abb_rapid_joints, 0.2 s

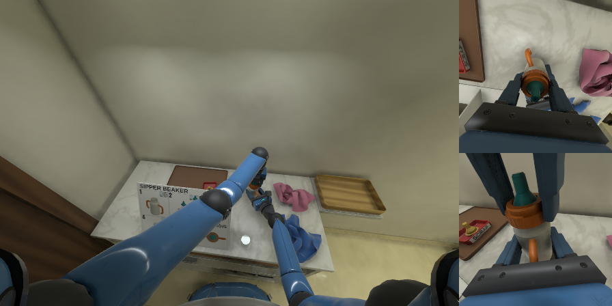R joints -1 -3 79 82 -21 93, 593 -133 51, 89 36 -29, 37 -93 0, 57. L joints -34 51 35 0 -86 -153, 594 -132 117, 0 0 -100, -12 -99 0, 55. Torso joints 791. Base. Camera 110 0 858, 69 0 -72, 0 -100 0
T_ROB_R: MoveAbsJ [-0.6,-3.3,78.7,81.6,-20.7,92.8], vmax, fine, tool0;
T_ROB_R: g_MoveTo 57.0;
T_ROB_L: MoveAbsJ [-34.1,51.3,35.1,0.0,-86.4,-152.7], vmax, fine, tool0;
T_ROB_L: g_MoveTo 54.7;
Set_torso [791.1];
Set_base [0.0,0.0,0.0];

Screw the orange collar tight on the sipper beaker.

T_ROB_R: MoveAbsJ [0.1,-3.0,78.4,81.5,-22.5,92.4], vmax, fine, tool0;
T_ROB_R: g_MoveTo 47.5;
T_ROB_L: MoveAbsJ [-34.1,51.4,34.9,0.0,-86.3,-153.8], vmax, fine, tool0;
T_ROB_L: g_MoveTo 71.7;
Set_base [0.0,-0.1,0.0];
